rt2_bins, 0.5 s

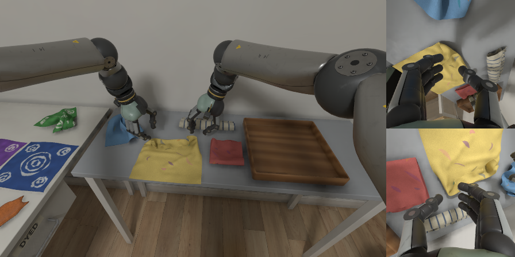R 668 31 93, -6 32 -95, 11 94 31, 30, tips 0 -25 145, 23 23 146, 0 23 146, -23 23 147. L 648 221 88, 10 -25 -96, 84 -50 22, 30, tips 0 25 145, 23 -23 147, 0 -23 147, -23 -23 147. Base. Camera 140 9 551, 75 7 -66, 9 -100 0

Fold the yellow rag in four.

0 121 128 133 110 111 185 193 128 128 128 128 128 128 128 128 128 128 128 128 123 131 134 135 129 169 193 128 128 128 128 128 128 128 128 128 128 128 128 128 128 128
